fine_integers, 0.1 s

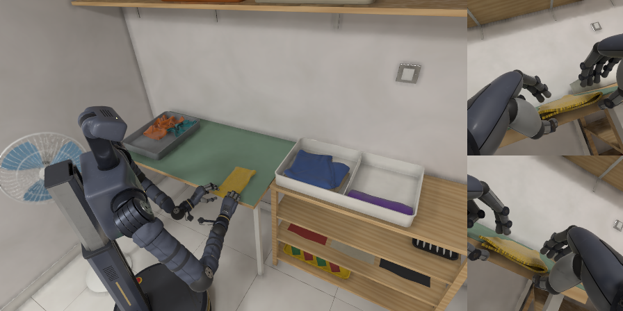R 521 26 774, 59 64 -50, 45 26 86, 37, tips 15 21 125, 21 73 125, 4 73 125, -13 73 122, -28 75 109. L 470 109 774, 91 -2 -41, -40 -24 -88, 38, tips 15 -21 124, 24 -73 125, 6 -73 125, -10 -40 66, -22 -39 60. Base. Camera 121 -997 1880, 32 73 -60, 88 -46 -9
52109,2565,77406,10785,22482,13732,3736,1513,2061,12453,2088,7271,12545,405,7324,12548,-1296,7345,12166,-2770,7524,10925,47000,10910,77373,-17205,13671,-11307,3760,1478,-2051,12445,2406,-7319,12517,639,-7304,12516,-986,-4014,6588,-2159,-3869,5968,0,0,0

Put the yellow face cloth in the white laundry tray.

52511,2837,77301,10795,22489,13733,3765,1451,2013,12459,2086,7273,12543,445,7275,12571,-1293,7347,12163,-2771,7537,10925,47481,11166,77319,-17209,13697,-11376,3787,1489,-2021,12450,2409,-7313,12519,642,-7357,12539,-991,-4013,6600,-2106,-3878,5915,-3,0,2
